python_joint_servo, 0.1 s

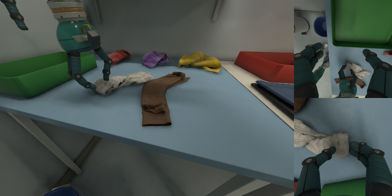R joints 113 31 -89 86 -90 80 138, 499 16 43, 6 -8 -99, -53 84 -10, 35, tips 0 -26 145, 12 26 147, -12 26 146. L joints 104 60 -61 81 -88 101 10, 583 221 186, 1 0 -100, 82 -57 1, 100, tips 0 59 146, 12 -58 147, -12 -58 147. Torso joints 411. Base. Head -20 35. Camera 182 -30 176, 77 -28 -58, -34 -94 0
right.servo_j([1.976, 0.539, -1.547, 1.506, -1.574, 1.401, 2.400])
right.gripper.move(0.035)
right.move_thumb(0.000, -0.026, 0.145)
right.move_index(0.012, 0.026, 0.147)
right.move_middle(-0.012, 0.026, 0.146)
left.servo_j([1.816, 1.046, -1.058, 1.405, -1.543, 1.767, 0.172])
left.gripper.move(0.100)
left.move_thumb(0.000, 0.059, 0.146)
left.move_index(0.012, -0.058, 0.147)
left.move_middle(-0.012, -0.058, 0.147)
torso.move(0.411)
base.move(0.000, 0.000, 0.000)
head.move(-0.349, 0.619)

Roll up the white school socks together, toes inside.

right.servo_j([1.958, 0.536, -1.551, 1.502, -1.585, 1.382, 2.397])
right.gripper.move(0.038)
right.move_thumb(0.000, -0.028, 0.146)
right.move_index(0.012, 0.027, 0.147)
right.move_middle(-0.012, 0.027, 0.147)
